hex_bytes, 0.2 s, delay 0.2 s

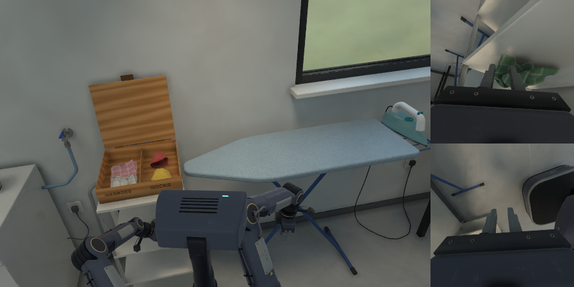R 212 1013 873, -9 100 -2, -5 -2 -100, 22. L -338 1167 1040, 39 79 47, -77 1 64, 29. Base. Camera 1745, -4 53 85, 100 7 0

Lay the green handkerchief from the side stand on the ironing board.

800800800800800800CD58048008197F37FD811BC9800800800
